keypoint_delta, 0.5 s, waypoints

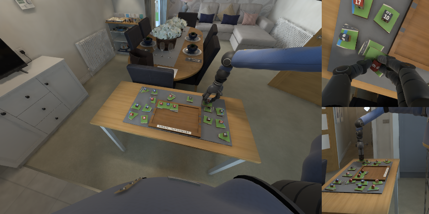R 402 665 612, -1 100 -2, -100 -1 -6, 15, tips 0 -20 177, 15 15 177, -15 19 178. Base. Camera 763, 0 77 64, 100 1 0

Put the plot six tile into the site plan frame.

R448501480484500510525500486t500505498i500499500m500494498 B500500500
